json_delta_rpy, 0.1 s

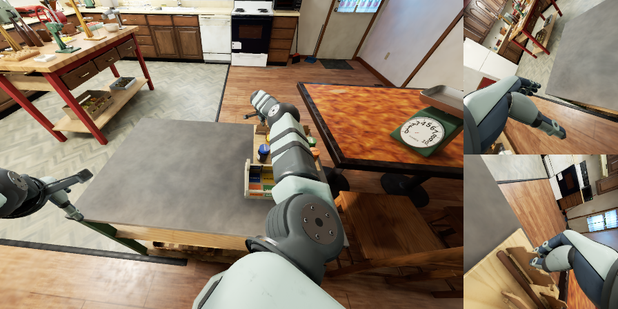R 446 -743 74, -22 -14 -96, 57 -82 -1, 0, tips 13 32 105, 20 44 106, 5 45 106, -9 33 56. L 499 48 280, 0 0 -100, -100 0 0, 81, tips 13 10 103, 18 -89 104, 3 -89 105, -11 -90 102. Base. Head -50 48. Camera 105 -63 639, 43 -51 -75, -77 -64 0

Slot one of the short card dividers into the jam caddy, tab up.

{"right": {"position": {"x": 0.4, "y": 2.6, "z": 11.4}, "rotation": {"roll": 0.1, "pitch": 0.1, "yaw": 0.5}, "grip": 0.01, "thumb": {"thumb_x": 1.0, "thumb_y": 2.8, "thumb_z": -0.8}, "middle": {"middle_x": 0.1, "middle_y": -1.4, "middle_z": -0.8}, "ring": {"ring_x": 0.0, "ring_y": -1.0, "ring_z": -2.0}}}
